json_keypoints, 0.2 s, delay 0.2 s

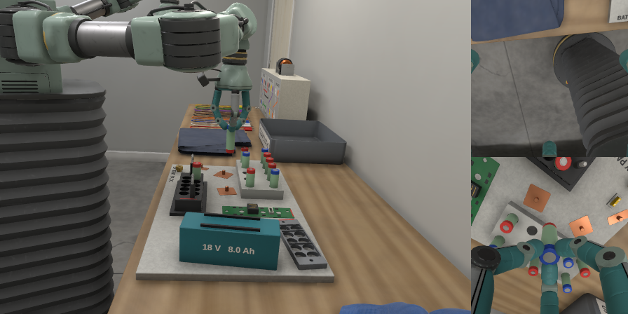R 473 -292 180, 1 0 -100, 33 95 0, 15, tips 0 -15 145, 13 7 145, -14 8 145. L 440 103 331, 0 0 -100, 0 -100 0, 142, tips 0 82 147, 71 -41 147, -71 -41 147. Base. Camera 60 -1074 379, 46 83 -30, 88 -47 6
{"right": {"points": [471.9, -292.5, 299.6, 467.0, -308.6, 179.6, 478.3, -275.8, 179.7], "thumb": [0.0, -15.0, 145.1], "index": [13.0, 7.3, 145.1], "middle": [-13.9, 8.1, 145.1]}, "left": {"points": [440.4, 103.4, 450.5, 440.2, 22.3, 330.5, 440.1, 184.4, 330.5], "thumb": [0.0, 82.0, 146.6], "index": [71.1, -41.0, 146.5], "middle": [-71.1, -41.0, 146.5]}, "base": [0.0, 0.0, 0.000]}

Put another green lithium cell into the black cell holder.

{"right": {"points": [382.4, -312.2, 309.9, 378.3, -321.8, 190.0, 386.3, -303.4, 189.9], "thumb": [0.0, 3.0, 134.1], "index": [-11.0, -5.7, 128.1], "middle": [10.1, -5.9, 128.1]}, "left": {"points": [440.3, 102.8, 450.6, 440.1, 21.7, 330.6, 439.9, 183.8, 330.6]}}
